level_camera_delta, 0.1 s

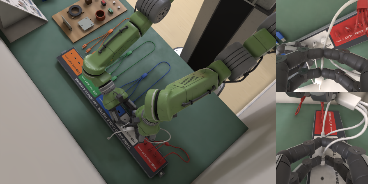R 30 918 225, 55 47 -69, -76 -6 -64, 0, tips 18 -5 143, 18 4 143, -18 9 146, -18 -7 145. L 63 849 190, -12 99 -3, 19 0 -98, 0, tips 18 8 131, 18 -5 132, -18 -7 132, -18 6 132. Base. Camera 980, 6 93 36, 100 -6 0

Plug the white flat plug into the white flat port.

R502510501501500499500t500533474i500456459m500450455r500548456 L499501499500500500500t500493495i500511493m500512492r500489493 B500500500
